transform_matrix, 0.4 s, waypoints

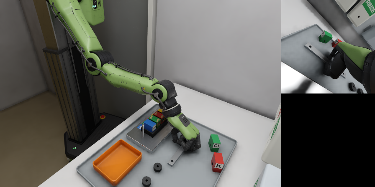R 679 -361 3, 0 -15 -99, 97 -25 4, 6, tips 18 32 106, 18 61 108, 7 45 63, -10 42 56. Camera 712 -829 537, -33 76 -56, 92 39 0
matrix: 0.254 0.967 0.000 0.679 0.956 -0.251 -0.155 -0.361 -0.150 0.039 -0.988 0.003; gripper: 0.006; thumb: 0.018 0.032 0.106; index: 0.018 0.061 0.108; middle: 0.007 0.045 0.063; ring: -0.010 0.042 0.056

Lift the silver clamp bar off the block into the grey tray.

matrix: 0.258 0.966 -0.001 0.679 0.954 -0.255 -0.158 -0.360 -0.153 0.040 -0.987 0.003; gripper: 0.009; thumb: 0.018 0.029 0.106; index: 0.017 0.063 0.108
